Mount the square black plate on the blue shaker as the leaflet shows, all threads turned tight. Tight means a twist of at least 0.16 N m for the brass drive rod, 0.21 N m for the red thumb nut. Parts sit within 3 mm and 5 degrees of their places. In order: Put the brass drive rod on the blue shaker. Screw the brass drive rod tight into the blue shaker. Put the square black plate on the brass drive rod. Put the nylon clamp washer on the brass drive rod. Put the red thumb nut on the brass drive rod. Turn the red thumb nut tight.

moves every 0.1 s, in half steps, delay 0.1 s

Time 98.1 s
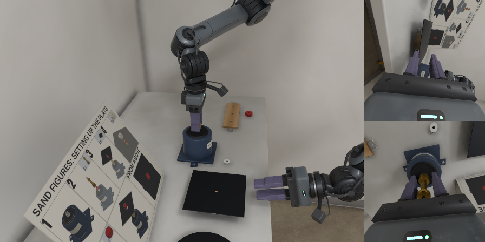C531 R504633466500600500481500402039e554550517 L540645402405524521476403505030e622556357

R497456501500446500500e456446529 L476520504
R497440501500424500500e442422537 L470522507
R500432500500414500500e434402534 L467518508
R504432498502410501500e432386526 L465514507
R512438491505408503500e433380510 L466510505
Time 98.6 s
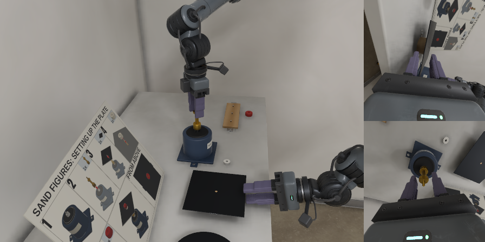C531 R503618465499600500543501410039e542532525 L532650403405524521477403505030e616560360

R522448488510408504505e442394495 L468508506
R537468478513412506500e458436476 L478506505
R548488468516412508500e461454457 L486504503
R554512463520414510500e462476436
R555530461523416509500e469504422 L498500499500500500470
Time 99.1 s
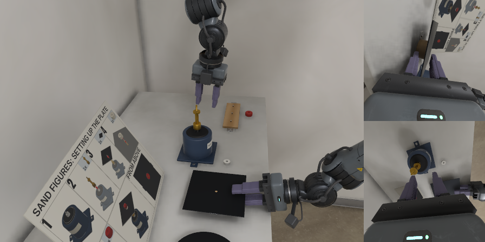C531 R512609460489599508596513475044e527509521 L526652405405524521476403505030e611563362

R559552459525414506500e477530408
R556568459528414504500e485544394
R551582463531418503500e496554385
R543590468531420503500e512562390
R530592478529432502500e529574426
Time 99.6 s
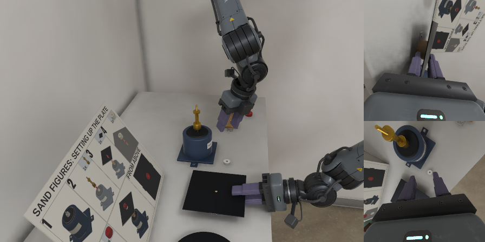C531 R527628449473594519582512556044e522517495 L526652405405524520476403505015e610563362

R515582488524446499500e540578466
R506560499515466498500e531556491
R501534503507486500500e518528502
R496514502502496501500e508510503
hold
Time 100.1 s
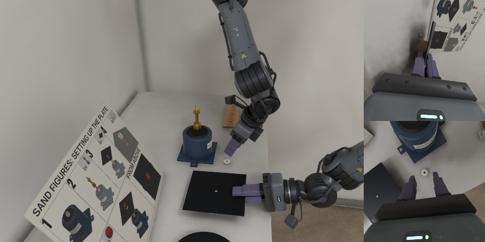C531 R530644447466591523557500582044e530533484 L526651405405522521479402505010e610563363

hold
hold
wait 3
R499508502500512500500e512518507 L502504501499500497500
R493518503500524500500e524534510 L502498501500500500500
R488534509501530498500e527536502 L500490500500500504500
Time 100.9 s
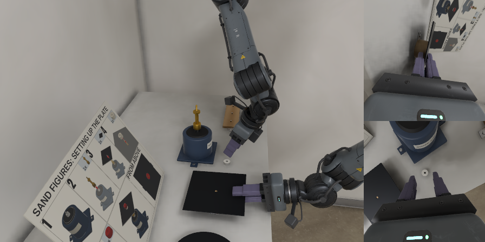C531 R529645447466591524560501580044e531535485 L526651405404521520480402504009e610563363

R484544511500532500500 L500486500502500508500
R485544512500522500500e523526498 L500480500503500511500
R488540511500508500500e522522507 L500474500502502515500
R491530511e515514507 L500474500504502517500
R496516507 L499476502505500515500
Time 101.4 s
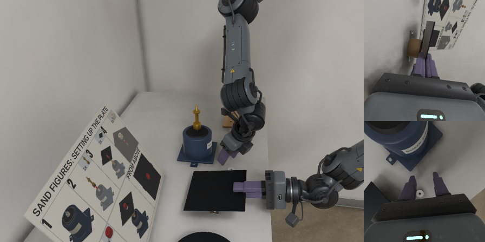C531 R526656450473591531575500566044e538543485 L526646405403510521490401503006e610563364

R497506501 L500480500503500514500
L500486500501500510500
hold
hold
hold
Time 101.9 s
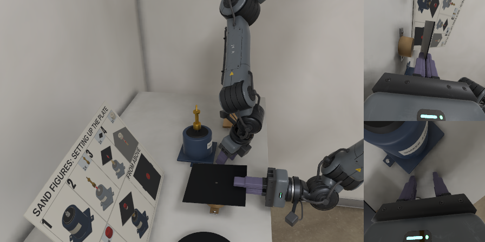C531 R525658450473591531575500566044e538544486 L526642405402500521500400500006e609563366

R501494498 L498498499
R503484495
R508470491
R511460486
R512458484
R511460486
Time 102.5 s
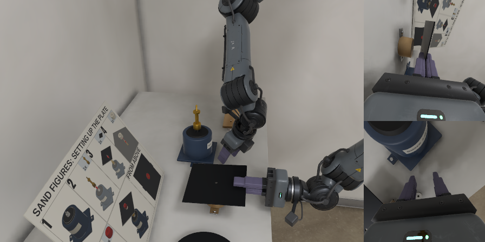C531 R527652448473591531575500566044e537543487 L525641405402501521500400500006e609563366

R511468490 L500500500
R507480493
R502492497
R501498498
hold
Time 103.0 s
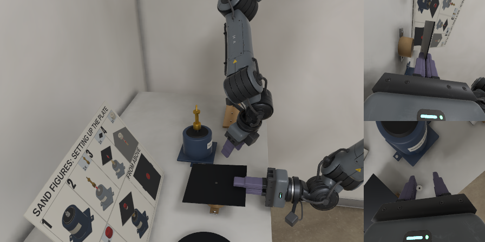C531 R529645446473591531575500566044e537542487 L525641405402501521500400500006e609563366

hold
R504486509498494499500
R507468523499486497500
R510446544499476494500e473460559
R513428555497466493500e457428570
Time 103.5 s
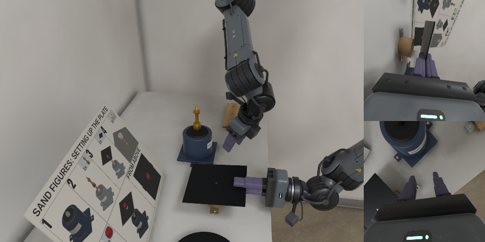C531 R530640449472592528570500571044e535540491 L525641405402501521500400500006e609563366

R515414566497456493500e459412585
R519410568497450493500e474408602
R521412565495442492500e501410623
R520418555496434495500e522410631
R516438538497434498500
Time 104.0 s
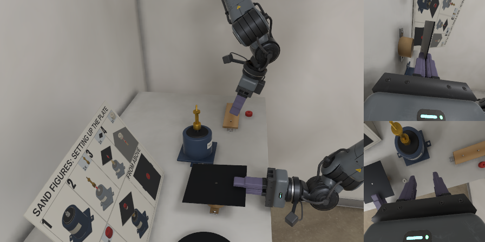C531 R535616467468594510529500596044e529518517 L525642405402501521500400500006e609563366

R514456523497438501500
R512470507496440502500
R507488493496442507500
R502500482496442510500
R498520466496444510500e517506518
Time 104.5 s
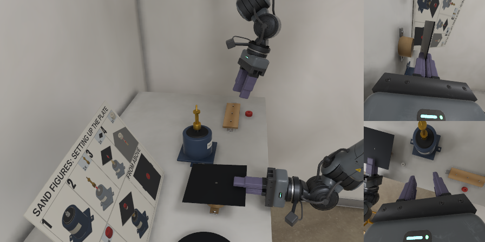C531 R539607470466593489472501596044e539500541 L525642405402501521500400500006e609563366

R493544446496452510500e520556505
R493566432497466508500e526598492
R491582424499482506500e531620477
R486588421e538628462
R486592421e539622452
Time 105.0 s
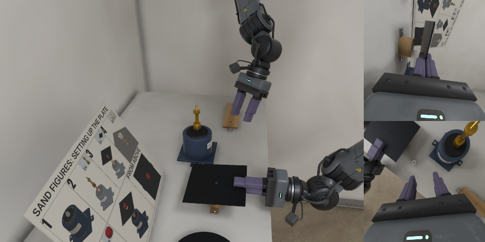C531 R537623453466591476442500582044e545517541 L525641405402501521500400500006e609563366

R486588428e524596439
R486578439
R485560456
R490540475
R496520491
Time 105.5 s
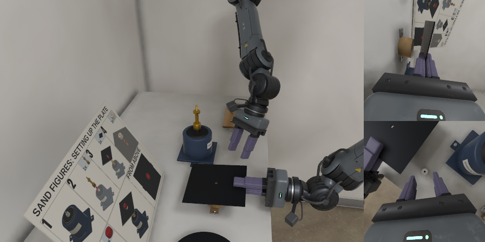C531 R533643437465591476442500582044e549540525 L525641405402500521500400500006e609563366

hold
R500502500
hold
hold
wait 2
R496510500
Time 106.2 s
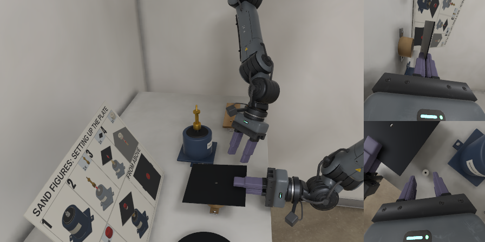C531 R533645436465591476442500582044e549541523 L525641405402501521500400500006e609563366

R490520496
R486534492
R483544489
R484544488
R486538489
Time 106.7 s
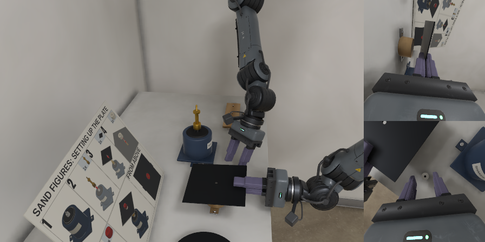C531 R530652435465591476443500582044e549544518 L525641405402501521500400500006e609563366

R490526494
R494514499
hold
R500502500
hold
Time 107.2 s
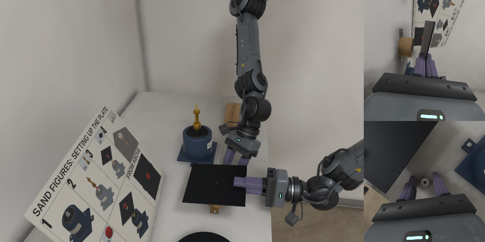C531 R528658433465591476442500582044e549547514 L525641405402501521500400500006e609563366

hold
R501502498500500500460
R501502498500500500460
R501502498500500500460
hold
R501502498500500500463
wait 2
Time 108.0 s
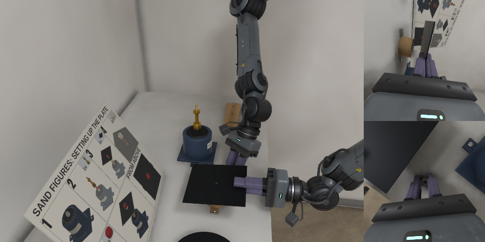C531 R528658433466591476442500582021e549547513 L526642405402501521500400500006e609563366

hold
R499490506 L500490500
R500474512500502500500 L499482502
R502450523500504500500 L495472504501506503500
R504430535500508500500 L490462508502516504500
R502414546500510500500 L485462512503526502500
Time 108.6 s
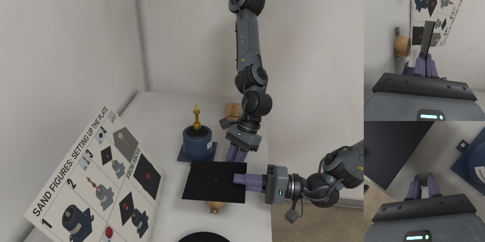C531 R528652436465591476444500583021e549544519 L525638405403500523500400500006e611562362

R498406553500512500500 L481462516503532502500
R490402557500514500500 L476464520502536504500
R483402558501512498500 L474464524502538504500
R472404556501512498500 L472466523501538503500
R465408556500514500500 L472470523501538503500
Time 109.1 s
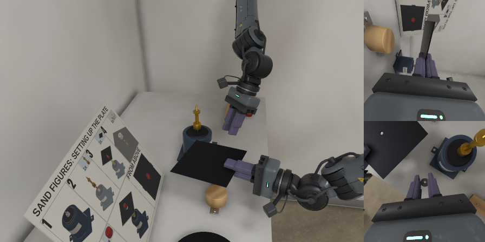C531 R527626450463591480453500588021e553531539 L519628410414498551501400498006e605561339

R457416554500514500500e505448538 L469472523503540502500
R449424551500514500500e496450526 L469474523503540502500
R441442541501514498500e487460513 L466474521501538503500
R445460532501512498500 L467476522502538501500
R455478519500508500500 L467478522502538501500
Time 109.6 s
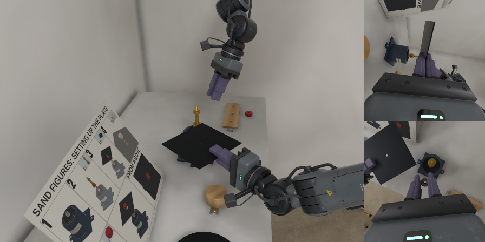C531 R515604464461591485465500594021e554518548 L511620417439496579502400496006e586559323

R469490512500506500500 L470478522502538501500
R485496505 L470480522502538501500
L470482519501538503500
L471480517502538501500
L473480516502538501500
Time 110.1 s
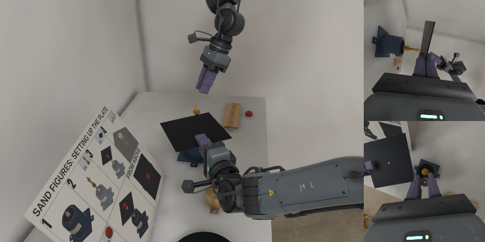C531 R508601467460591487469500595021e552515548 L503615423472495596501400495006e562557319

L476482516502538501500
L477484514502538501500
L480486513502536501500
L484486511501534503500
L489488510501526503500
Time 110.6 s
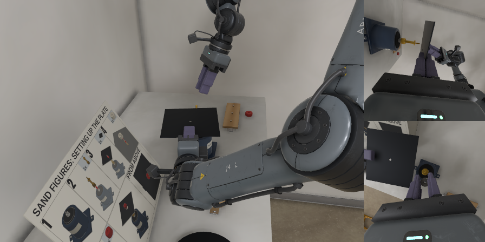C531 R508601467460591487469500595021e553515548 L497610426507493600499400493006e537551325

L492492505500516500500
L499498502
hold
hold
R500500500
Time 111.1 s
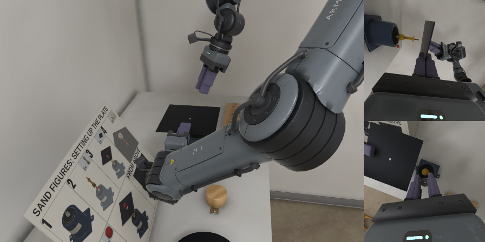C531 R508601467460591487469500595021e552515548 L495609427521494598499400494006e528548330

hold
L500498500501502498500
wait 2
L500500500
hold
L499500502
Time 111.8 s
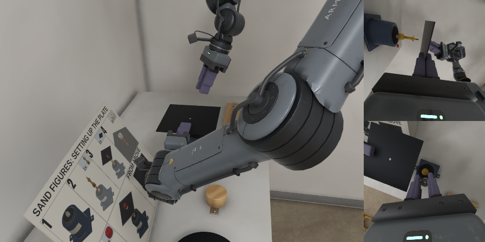C531 R508601467460591487469500595021e553515548 L495608428522494597498400494006e527548330

L501500506
L503500511
L503500521
L505500529
L508498533
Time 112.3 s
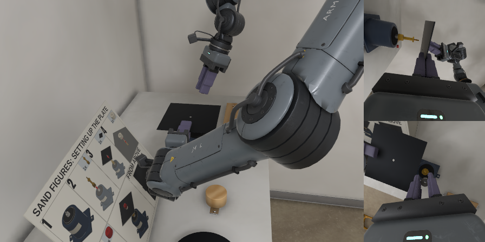C531 R508601467460591487469500595021e553515548 L496609431522494597499400494006e527549332

L508498536
L507500535
L507500538
L507500538
L508500536
